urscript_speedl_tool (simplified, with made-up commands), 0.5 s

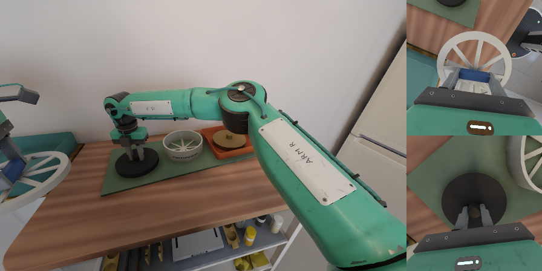R -257 374 452, 1 100 0, 100 -1 -1, 28. L -405 231 230, 1 100 0, 49 0 -87, 66. Base. Camera 420, 0 52 85, 100 0 0

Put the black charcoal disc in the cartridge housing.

right: speedl(in_tool([0.007, 0.010, -0.088, 0.00, 0.00, 0.00]), a=5)
right: rq_move(252)
left: speedl(in_tool([0.000, 0.000, 0.000, 0.00, 0.00, 0.00]), a=5)
left: rq_move(123)
set_base([0.000, 0.000, 0.000])
